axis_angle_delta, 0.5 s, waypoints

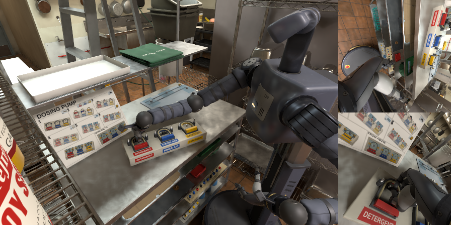R 662 -122 77, 0 -1 -100, 39 -92 1, 2, tips 18 34 106, 18 57 107, 7 45 63, -10 43 56, -22 42 51. L 193 176 101, -13 -99 -5, -51 3 86, 96, tips 15 12 123, 21 -106 124, 4 -106 125, -13 -107 122, -28 -104 102. Base. Camera 531 671 771, -4 -83 -56, -100 6 -1

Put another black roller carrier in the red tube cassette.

right position: 0.0 0.0 -1.0; gripper: 0.0; thumb: 0.0 0.5 -0.2; index: 0.1 -0.6 -0.3; middle: 0.0 0.0 0.0; ring: 0.0 0.0 0.0; little: 0.1 -0.1 0.1
left position: 0.0 0.0 0.0
base: 0.0 0.0 0.0
